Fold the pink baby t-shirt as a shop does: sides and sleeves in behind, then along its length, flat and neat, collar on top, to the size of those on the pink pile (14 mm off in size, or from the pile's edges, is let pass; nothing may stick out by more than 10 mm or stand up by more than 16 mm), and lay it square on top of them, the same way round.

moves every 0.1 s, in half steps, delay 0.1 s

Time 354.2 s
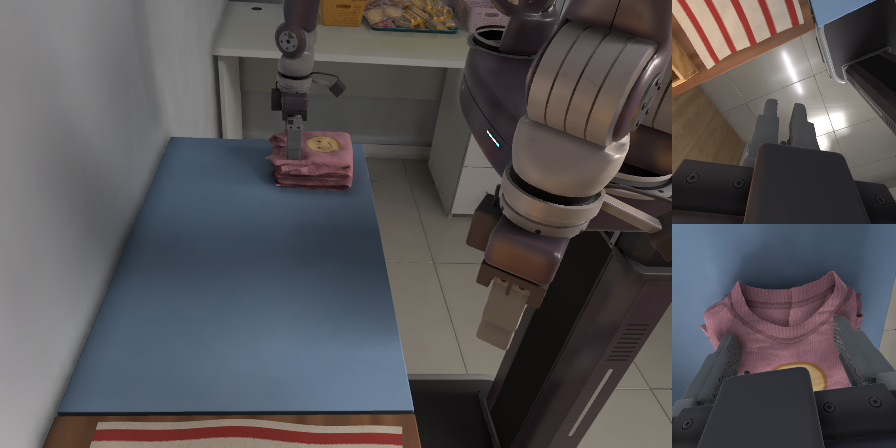C537 R487636498500600500490500600094e505511492 L543587329500600500552500585015e566469356

R500472500
R502472500
R506470500
R510470501
R512468501
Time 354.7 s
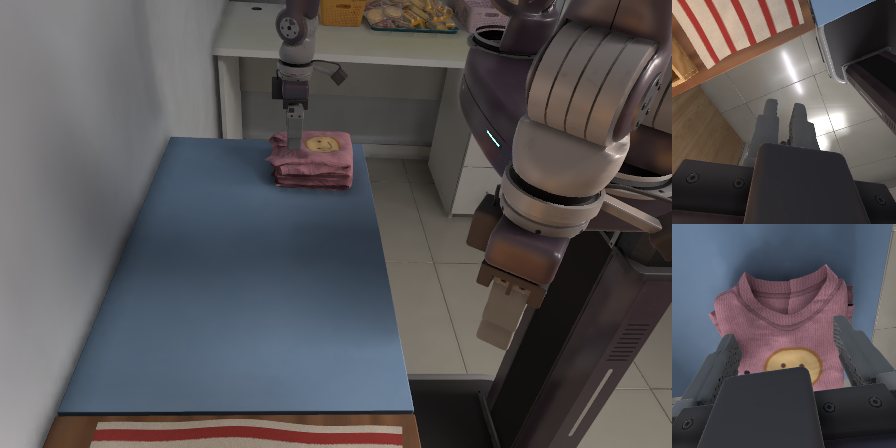C537 R488629498500600500490500599094e507505491 L543587329500600500552500585015e566469356

R516468501
R518468501
R520470502500502500500
R520472500
R520472500500502500500
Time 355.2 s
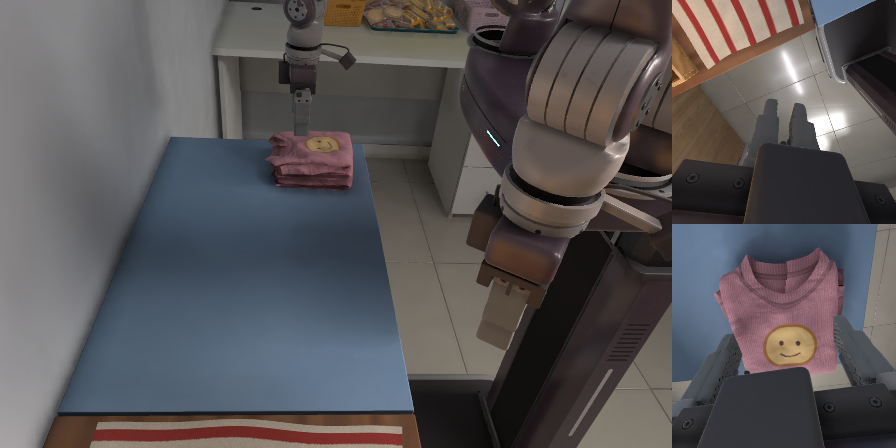C537 R492622499500600500491500600094e512497491 L543587329500600500552500585015e566469356

R522474500
R522474500500502500500
R522476498
R522478498500502498500
R522480498500502498500
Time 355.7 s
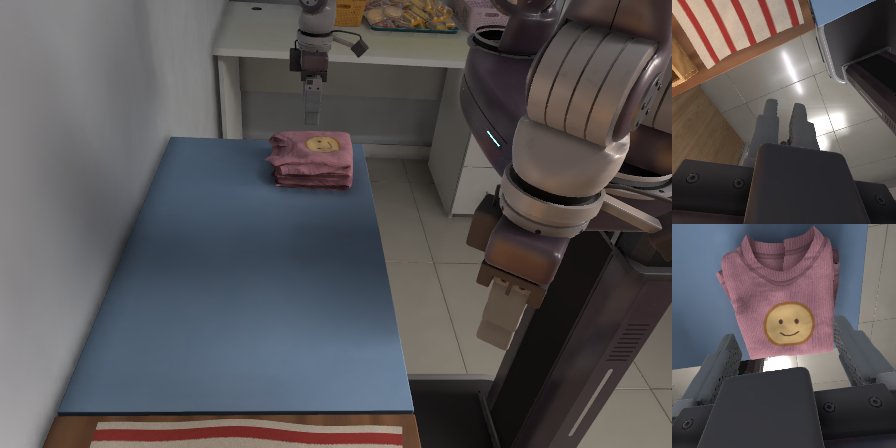C537 R497615498500600500492500600094e516491490 L543587329500600500552500585015e566469356

R522482498500502500500
R522484498
R520486500500502500500
R516488499
R514490499
